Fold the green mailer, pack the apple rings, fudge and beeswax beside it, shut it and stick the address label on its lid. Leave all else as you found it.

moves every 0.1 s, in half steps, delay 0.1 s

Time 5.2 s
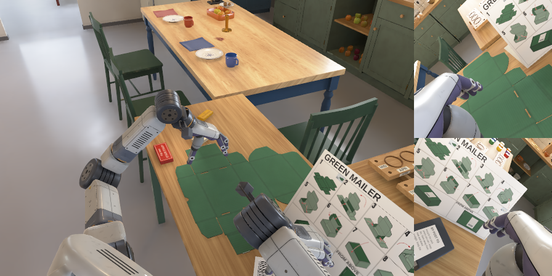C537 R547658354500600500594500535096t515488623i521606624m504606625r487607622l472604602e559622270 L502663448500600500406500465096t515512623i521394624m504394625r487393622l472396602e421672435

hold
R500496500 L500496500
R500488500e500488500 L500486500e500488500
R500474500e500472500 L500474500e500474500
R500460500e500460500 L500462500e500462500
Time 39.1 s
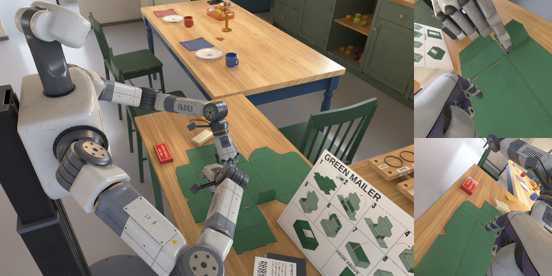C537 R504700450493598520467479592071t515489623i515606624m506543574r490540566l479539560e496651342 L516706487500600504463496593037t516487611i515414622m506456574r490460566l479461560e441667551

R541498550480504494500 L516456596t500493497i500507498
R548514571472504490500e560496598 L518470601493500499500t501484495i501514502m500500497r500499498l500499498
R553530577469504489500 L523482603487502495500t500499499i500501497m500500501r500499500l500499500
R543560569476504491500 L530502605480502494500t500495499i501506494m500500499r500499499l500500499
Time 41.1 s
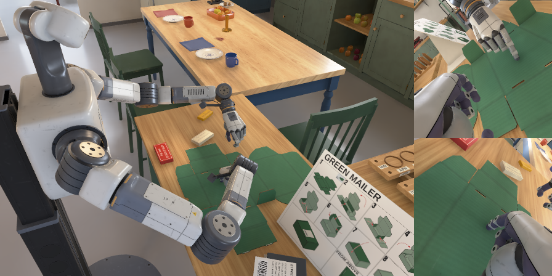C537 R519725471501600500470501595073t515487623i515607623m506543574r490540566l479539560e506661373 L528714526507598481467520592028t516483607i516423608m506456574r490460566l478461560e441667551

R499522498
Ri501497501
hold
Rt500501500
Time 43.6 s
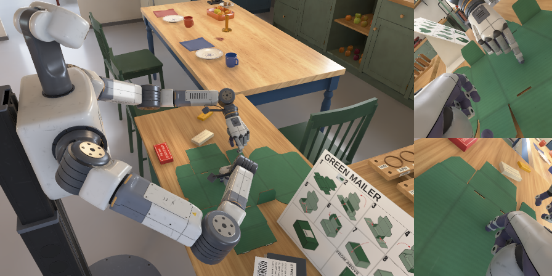C537 R519724472501600500470500595071t515488623i516604624m506543574r490540566l479539560e506662373 L530717521507598481467520592028t515482606i516423608m506456574r490460566l478461560e443668548

L498546516
Rt500502501 L505536496
L511522480
L512510473500500500500
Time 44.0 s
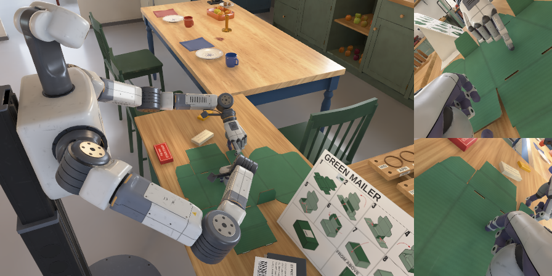C537 R519724472501600501470500595071t515488623i516604624m506543574r490540566l479539560e506662373 L530725522507598481467521592029t516483607i516423608m506456574r490460566l478461560e444670545

L515490469
Ri501488503 L518468472
L520456472
L520456461
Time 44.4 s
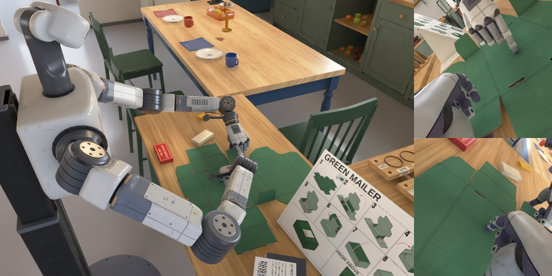C537 R519724472501600500470500595070t515488623i516603624m506543574r490540566l479539560e506662373 L532722517507598481467521592029t516483607i516423608m506456574r490460566l478461560e445669544

Rt500503500 L521468449e513490494
L525480443
L525496441
L525508441
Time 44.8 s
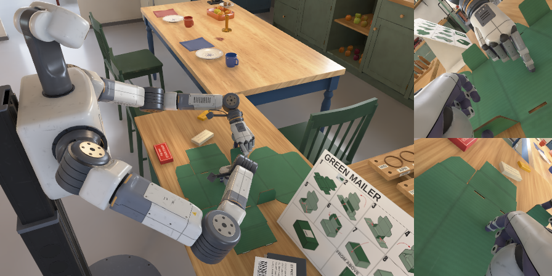C537 R519724472501600500470500595070t515489623i515604624m506543574r490540566l479539560e506662373 L536715506507598481467521592029t516483607i516423608m506456574r490460566l478461560e449668541

Rt500504501 L521520449
L520528456t501499500
L517536464
L512538473
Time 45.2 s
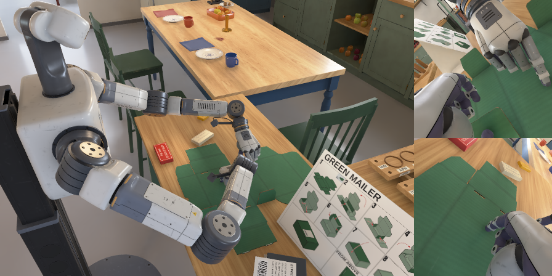C537 R519724472501600500470500595070t515489623i515604624m506543574r490540566l479539560e506662373 L540719496507598481467521592029t516483607i516423608m506456574r490460566l478461560e453669534

L509530485
L505514496
L499488507
Rt500503500 L495464519t499500500
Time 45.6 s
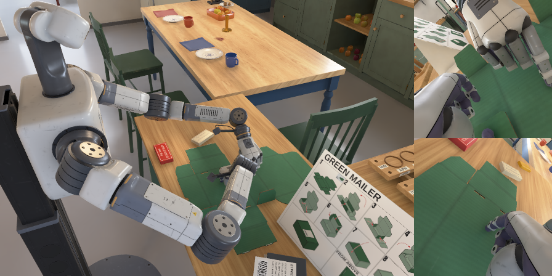C537 R519724472501600500470500595069t515489623i515604624m506543574r490540566l479539560e506662373 L541723493507598481467521592028t517483607i516423608m506456574r490460566l478461560e453670532

L491438534
L488420542
Rt500503501 L485426535e482476549
L485444522
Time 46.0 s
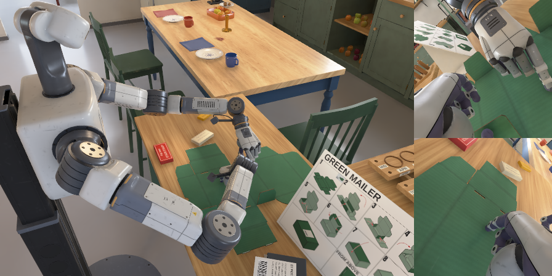C537 R519724472501600500470500595069t515490622i515604624m506543574r490540566l479539560e506662373 L539709500508598481467521592028t516483607i516423608m506456574r490460566l478461560e450666541

L491474508
L497490503
hold
hold
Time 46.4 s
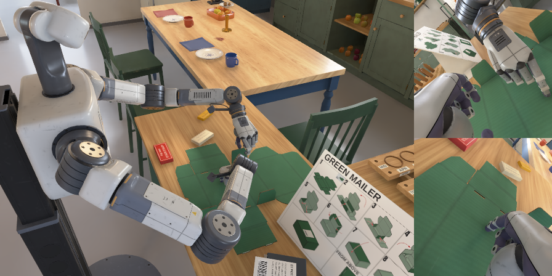C537 R519724472501600500470500595069t515490623i515603624m506543574r490540566l479539560e506662373 L536704501507598481467521592028t516483607i516423608m506456574r490460566l478461560e448665544

hold
Rt500502500
L504504500
hold
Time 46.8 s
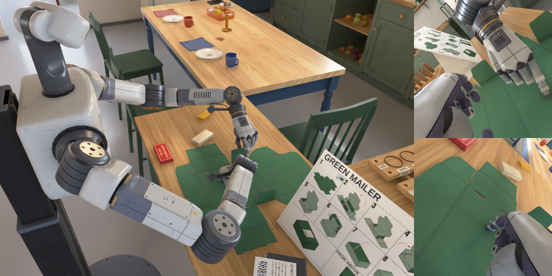C537 R519724472501600500470500595069t515490623i515604624m506543574r490540566l479539560e506662373 L536704501507598481467521592028t516483607i516423608m506456574r490460566l478461560e448665544

L504504500
Rt500503501
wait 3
Rt500502500
hold
hold
Rt500503501
L495502504
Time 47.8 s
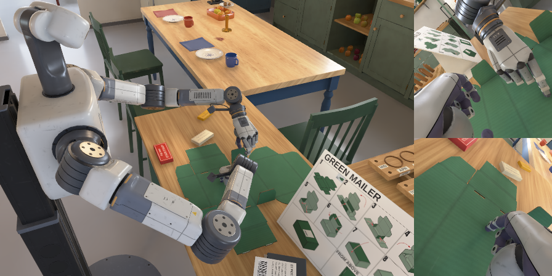C537 R519724472501600500470500595069t515490623i515604624m506543574r490540566l479539560e506662373 L537704501507598481467521592028t516483607i516423608m506456574r490460566l478461560e449665544

L469502514
L438504523
Rt500502500 L412508523
L398512516
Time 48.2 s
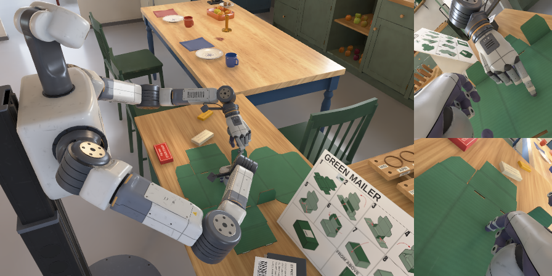C537 R519724472501600500470500595069t515490623i515603624m506543574r490540566l479539560e506662373 L525704505508598481467521592028t516483607i516423608m506456574r490460566l478461560e438669552

L391516506
Rt501503501 L390518502
L391518500e399504544
L391518500
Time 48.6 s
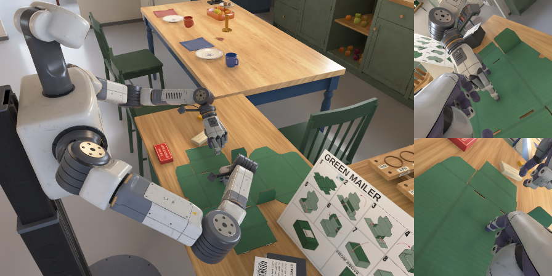C537 R519724472501600500470500595069t515490623i515603624m506543574r490540566l479539560e506662373 L502707505508598481467521592028t516483607i516423608m506456574r490460566l478461560e417672561

L391520500
L397528499
L419552500
Ri501488503 L446576502
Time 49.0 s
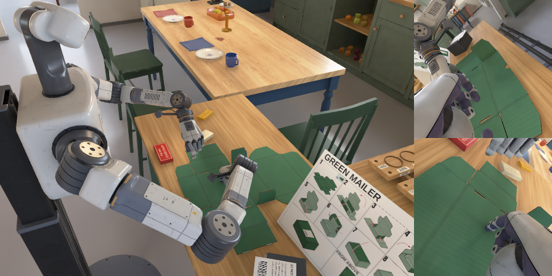C537 R519724472501600500470500595069t515490623i515603624m506543574r490540566l479539560e506662373 L481713505508598481467521592028t516483607i516423608m506456574r490460566l478461560e397671567

Rt501502500 L474582500
L493568499
L501544497
L504524498
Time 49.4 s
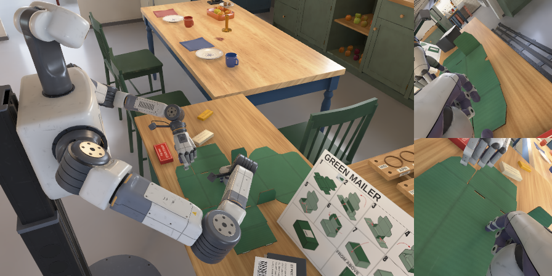C537 R519724472501600500470500595069t515490623i515604624m506543574r490540566l479539560e506661373 L477726505507598480467521592028t516483607i516423608m506456574r490460566l478461560e393675565

L505510496
L507506491t500501500
R501524493 L507506491
L507504491
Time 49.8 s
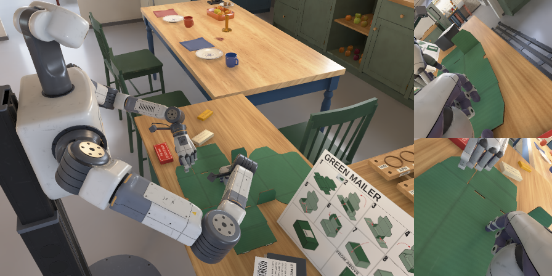C537 R519724472501600500470500595068t515490623i515604624m506543574r490540566l479539560e506661373 L478727504508598481467520592029t516484607i516423608m506456574r490460566l478461560e394675564

L505498491
L505488491
L506470489t500498499
Rt500502500 L508452483
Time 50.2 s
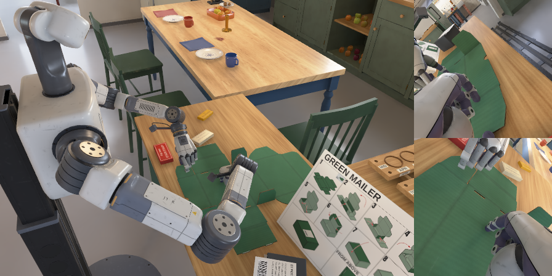C537 R519724472501600500470500595068t516490623i515603625m506543574r490540566l479539560e506662373 L478724503507598481467520592031t516486608i516423608m506456574r490460566l478461560e395675565

L511446476t500497499
L513454475t499496498
L505484496
L494518522
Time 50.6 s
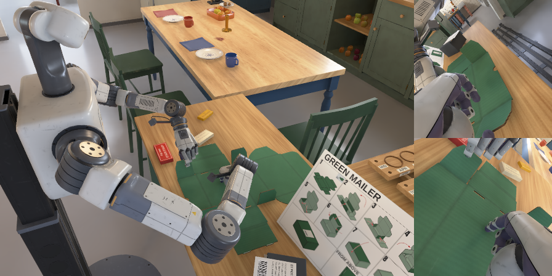C537 R519724472501600500470500595068t515490622i515603625m506543574r490540566l479539560e506662373 L479716500507598481467520592028t516482606i516423608m506456574r490460566l478461560e397673566

L491542534
L494548527t500501500
L500544509t500502501
L507532491
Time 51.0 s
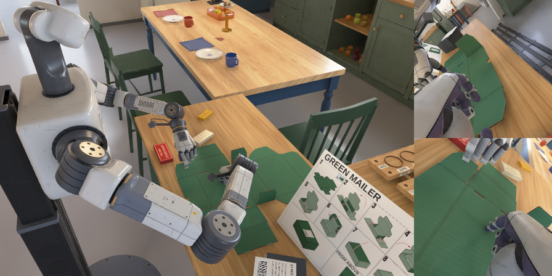C537 R519724472501600500470500595067t516491622i515603625m506543574r490540566l479539560e506662373 L477724505507598480467521592027t516482606i516423608m506456574r490460566l478461560e393674565

L512516477
L515500469
L510478467
L509462470
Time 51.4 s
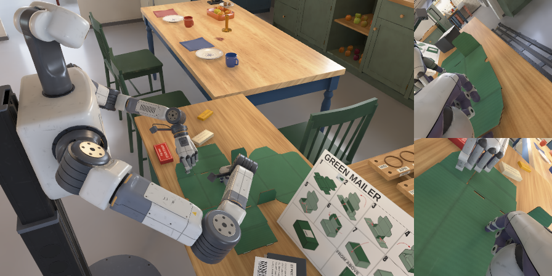C537 R519724472501600500470500595068t516491622i515603625m506543574r490540566l479539560e506662373 L479724499507598481467521592029t516483607i516423608m506456574r490460566l478461560e396677563

L511456465e523494503
L517460453
L523472447
L525486441
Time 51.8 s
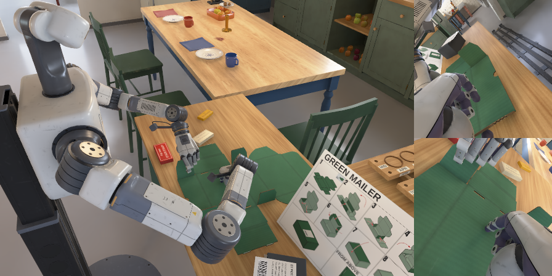C537 R519724472501600500470500595067t516491622i515603625m506543574r490540566l479539560e506662373 L482716491507598481467521592029t516483607i516423608m506456574r490460566l478461560e402677562

L525500441t501500499
L524510444
L520522452
L518530457
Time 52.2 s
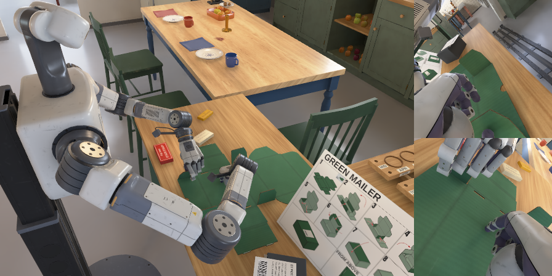C537 R519724472501600500470500595067t516491622i515603625m506543574r490540566l479539560e506662373 L486718479507598481467521592029t517483607i516423608m506456574r490460566l478461560e410681556

L514536468
L512536477t499500500
L506524489
L504504498
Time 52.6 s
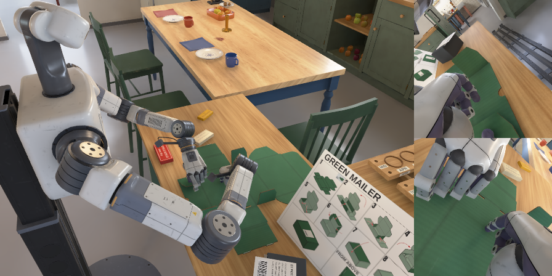C537 R519724472501600500470500595067t516491622i515603625m506543574r490540566l479539560e506662373 L488724474507598481467521592028t516483607i516423608m506456574r490460566l478461560e412685552

L499478513
L494452527
L491428539
L490418542
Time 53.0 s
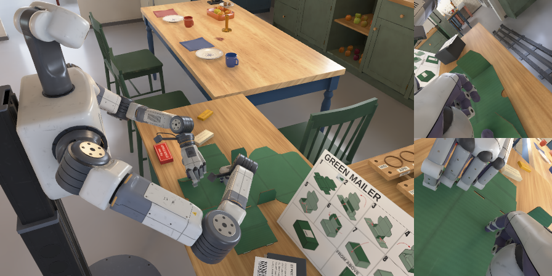C537 R519724472501600500470500595067t516491622i515603625m506543574r490540566l479539560e506662373 L486715478508598481467521592029t516483607i516423608m506456574r490460566l478461560e411681556

L497432534
L506456524
L509480511
hold
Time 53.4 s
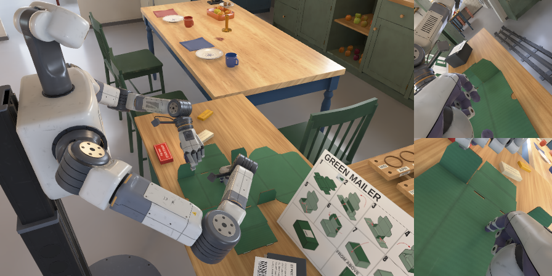C537 R519724472501600500470500595067t516491622i515603625m506543574r490540566l479539560e506662373 L486704483508598481467521592029t516483607i516423608m506456574r490460566l478461560e411676560

hold
hold
hold
hold
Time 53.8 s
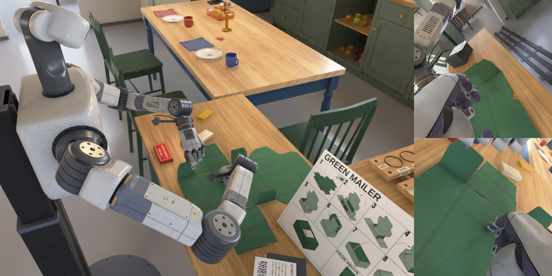C537 R519724472501600500470500595067t516491622i515603625m506543574r490540566l479539560e506662373 L486704483507598481467521592029t516483607i516423608m506456574r490460566l478461560e411676560

hold
hold
Rt501501500
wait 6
Ri500489502
hold
hold
Rt502501501
hold
hold
Ri501489503
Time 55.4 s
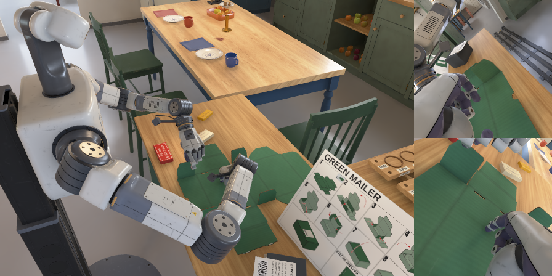C537 R519724472501600500469500595068t516490623i515602624m506543574r490540566l479539560e506662373 L486704483507598481467521592029t516483607i516423608m506456574r490460566l478461560e411676560

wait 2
Rt502502500
Rt502501500
hold
Rt502502500
hold
Rt503502500
Rt503502501
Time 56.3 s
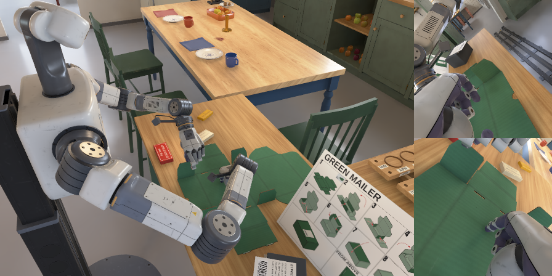C537 R519724472501600500469500595067t516491622i515603625m506543574r490540566l479539560e506662373 L486704483507598481467521592029t516483607i516423608m506456574r490460566l478461560e411676560

hold
hold
hold
hold
hold
hold
Rt502501500
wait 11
L500502535
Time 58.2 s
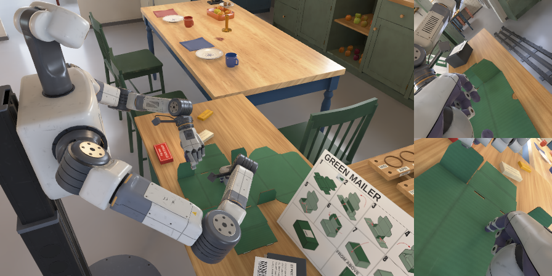C537 R519724472501600500469500595067t516491623i515602625m506543574r490540566l479539560e506662373 L486704483507598481467521592029t516483607i516423608m506456574r490460566l478461560e411676560

L495502570
L490502598
L490506607
L492512612
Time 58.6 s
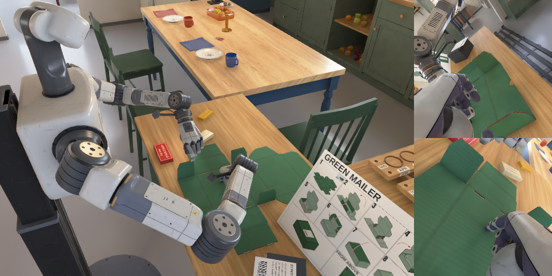C537 R519724472501600500469500595067t516491623i515602625m506543574r490540566l479539560e506662373 L484704500508598481467521592029t516483607i516423608m506456574r490460566l478461560e402671566

L492518612
L494526612
L496534606500498500500
L497560582
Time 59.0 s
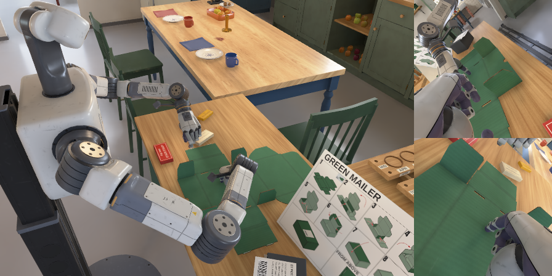C537 R519724472501600500469500595067t517491623i515602625m506543574r490540566l479539560e506662373 L482709523508598480467521592029t516483607i516423608m506456574r490460566l478461560e394667570

L497582554
L500586526
L503570507e506518489
L504546498
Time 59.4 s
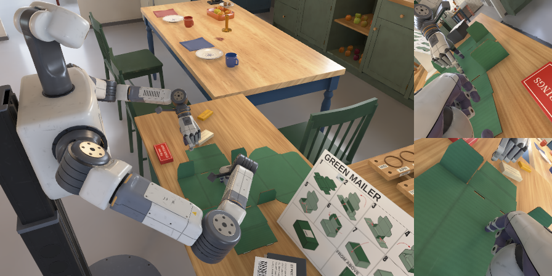C537 R519724472501600500469500595067t517491623i515602625m506543574r490540566l479539560e506662373 L482724530508598480466521592029t516483607i516423608m506456574r490460566l478461560e394671568

L504526498
L505512496
L505506491
L506506489
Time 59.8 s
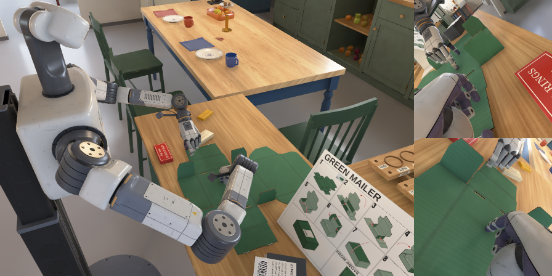C537 R519724472501600500469500595067t516491623i515602625m506543574r490540566l479539560e506662373 L482727529508598481466521592029t516483607i516423608m506456574r490460566l478461560e394671567

L507504491
L505498491
L504488494
Rt502501500 L505472491
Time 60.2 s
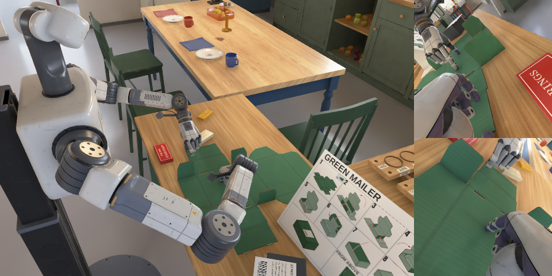C537 R519724472501600500469500595067t517491623i515602625m506543574r490540566l479539560e506662373 L482726529508598481466520592030t516485607i516423608m506456574r490460566l478461560e394671567

L505464491t500498499
L503486497t500497499
L501516506
L498530512t500497499
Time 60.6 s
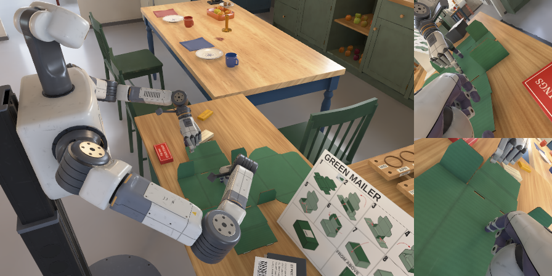C537 R519724472501600500469500595067t517491623i515602625m506543574r490540566l479539560e506662373 L482723529508598481466521592029t516484607i516423608m506456574r490460566l478461560e394670568

L498530512t500498499
L501520506
L503512497t500501500
L506506489
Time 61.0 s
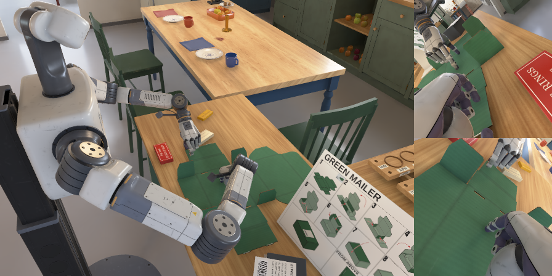C537 R519724472501600500469500595067t517491623i515602625m506543574r490540566l479539560e506662373 L482727530508598481466521592027t516482606i516423608m506456574r490460566l478461560e394672567

L508504483
L508500488
L507492491
L507470491t500499500
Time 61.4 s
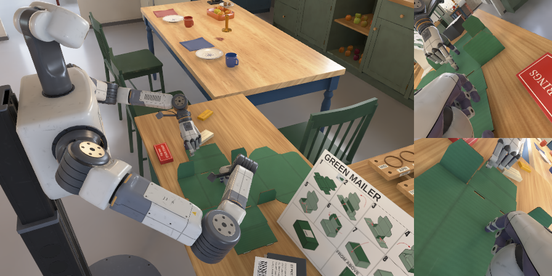C537 R519724472501600500469500595067t517491623i515602625m506543574r490540566l479539560e506662373 L482727529508598481466520592030t516485607i516423608m506456574r490460566l478461560e395672567

L507444486501500502500
L509428476511500504500
L513422466521500508500t500497499
L518426455530502513500t500497499
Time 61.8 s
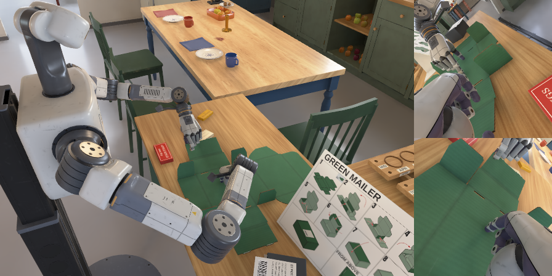C537 R519724472501600500469500595067t517491623i515602625m506543574r490540566l479539560e506662373 L483713525505599488466513593030t516485607i516423608m506456574r490460566l478461560e397667570

L521432449535502515500t500497498
L525440443537500514500
L525450441536498513500
L526460439534498513500
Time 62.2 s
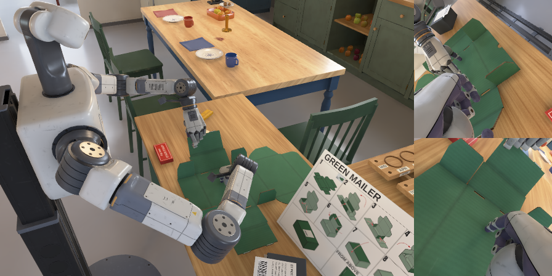C537 R519724472501600500469500595067t517491623i515602625m506543574r490540566l479539560e506662373 L487701516496599513466486593028t516482606i516423608m506456574r490460566l478461560e413664569

L523470442530500513500
L516484462518500507500
L507498491505500502500
L490516533484500494500t500501500
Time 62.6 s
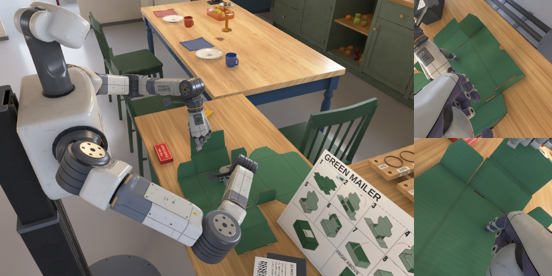C537 R519724472501600500469500595067t517491623i515602625m506543574r490540566l479539560e506662373 L489697509491596527467472590027t516482606i516423608m506456574r490460566l478461560e425663565

L478532569467500488500
L470546587456500484500
L470558587453500483500
L476578576455500482500
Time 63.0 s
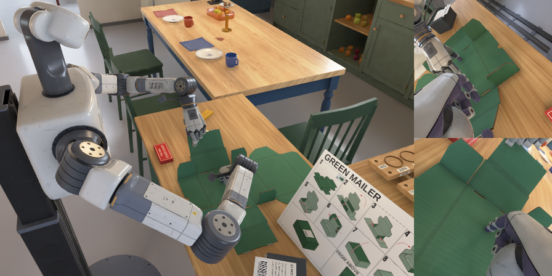C537 R519724472501600500469500595067t517491623i515602625m506543574r490540566l479539560e506662373 L484705523500600500466500594028t516483606i516423608m506456574r490460566l478461560e402664571

L484592557459498485500e434520494
L495590528474500491500
L504574500
L512542473
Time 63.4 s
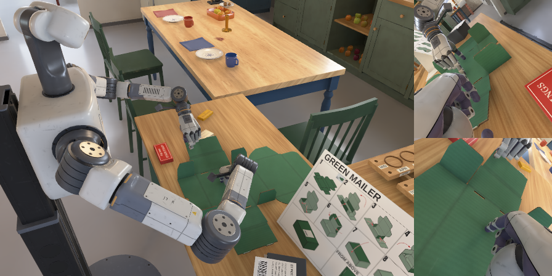C537 R519724472501600500469500595067t517491623i515602625m506543574r490540566l479539560e506662373 L482722529507598480467521592028t516483606i516423608m506456574r490460566l478461560e395669569

L514510463500500500500
L516466467
L516434471
L529416472
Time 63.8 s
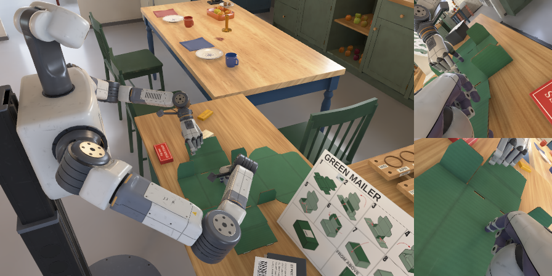C537 R519724472501600500469500595067t517491623i515602625m506543574r490540566l479539560e506662373 L485716522508598480467521592028t516483606i516423607m506456574r490460566l478461560e397669568

L545418467498500501500
L559422455496500500500
L559432450
L539460465t499501500
